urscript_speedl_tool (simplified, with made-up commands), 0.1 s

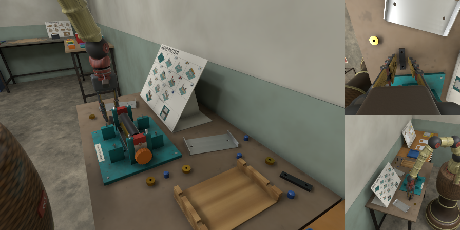R -278 399 740, 0 100 1, 91 0 42, 36. Base. Camera 433, -2 49 87, 100 3 0

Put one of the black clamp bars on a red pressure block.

speedl(in_tool([-0.005, -0.002, 0.047, 0.00, 0.00, 0.00]), a=5)
rq_move(185)
set_base([0.000, 0.000, 0.00])
